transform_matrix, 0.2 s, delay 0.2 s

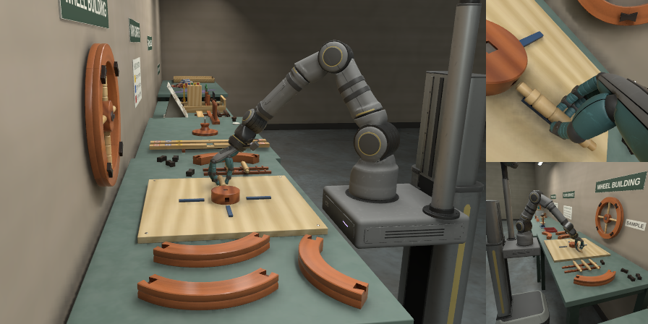R 480 -187 42, 0 4 -100, 100 -2 0, 14, tips 13 24 104, 18 50 106, 3 52 105. Base. Camera 600 1163 463, -13 -96 -26, -99 13 1
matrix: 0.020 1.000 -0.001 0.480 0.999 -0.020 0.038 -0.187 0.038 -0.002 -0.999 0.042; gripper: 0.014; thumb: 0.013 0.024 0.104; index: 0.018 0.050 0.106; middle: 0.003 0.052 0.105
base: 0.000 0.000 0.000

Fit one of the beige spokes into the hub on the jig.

matrix: 0.036 0.999 0.000 0.481 0.999 -0.036 0.038 -0.181 0.038 -0.002 -0.999 0.040; gripper: 0.000; thumb: 0.014 0.035 0.101; index: 0.018 0.042 0.103; middle: 0.004 0.049 0.104
